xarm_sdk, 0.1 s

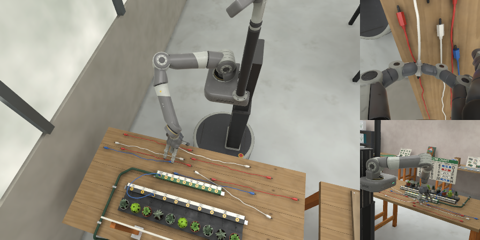R 301 443 67, 3 -1 -100, 30 95 0, 6, tips 0 -17 158, 30 106 171, 0 12 160, -30 106 171. Base. Camera -3 1033 1547, 19 -47 -86, -97 -23 -9
arm.set_servo_cartesian([301.1, 442.7, 67.3, 179.8, 1.9, 162.7])
arm.set_gripper_position(31)
arm.move_thumb(0.0, -16.9, 158.2)
arm.move_index(30.3, 105.9, 170.5)
arm.move_middle(0.0, 11.9, 160.0)
arm.move_ring(-30.3, 105.8, 170.6)
base.move(0.0, 0.0, 0.0)

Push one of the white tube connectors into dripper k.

arm.set_servo_cartesian([328.7, 439.5, 118.1, 176.3, 1.8, 150.1])
arm.set_gripper_position(0)
arm.move_thumb(0.0, -0.3, 147.8)
arm.move_index(30.3, 97.9, 175.5)
arm.move_middle(0.0, -12.3, 142.8)
arm.move_ring(-30.3, 97.8, 175.6)
base.move(0.3, 0.0, 0.0)
